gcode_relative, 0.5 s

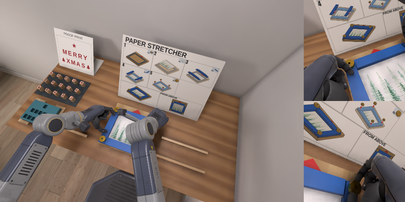R 484 -61 835, 0 0 -100, 97 -26 0, 12, tips 18 29 107, 17 66 109, 7 45 70, -10 41 62, -22 41 56. L 413 125 847, 0 -43 -90, -100 -1 1, 45, tips 15 -7 124, 15 -90 124, 7 -43 74, -10 -40 66, -21 -39 59. Base. Camera 261 -104 1470, 45 12 -88, 33 -94 4

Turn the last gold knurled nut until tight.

T1 G91 G1 X0.0 Y0.0 Z0.0 A0.0 B0.0 C0.0 S11.6
T1 M100 (thumb) -14.3 1.4 0.2
T1 M100 (index) 14.2 -2.8 0.5
T2 G91 G1 X0.0 Y0.0 Z0.0 A0.0 B0.0 C0.0 S47.2
T2 M100 (thumb) -0.6 1.0 0.0
